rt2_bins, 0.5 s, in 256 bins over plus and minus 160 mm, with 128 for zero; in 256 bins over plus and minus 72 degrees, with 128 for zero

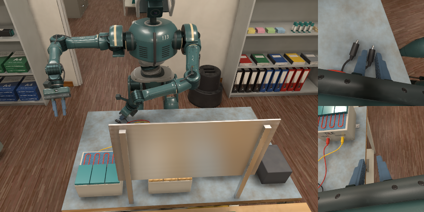R 495 -472 185, 64 9 -76, 16 -99 1, 26. L 353 -198 17, -28 -44 -86, -84 54 -1, 20. Base. Camera 1342 -88 913, -76 7 -64, 9 100 1

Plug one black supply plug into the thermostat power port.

0 128 128 128 128 128 128 194 130 131 137 128 128 132 255 128 128 128
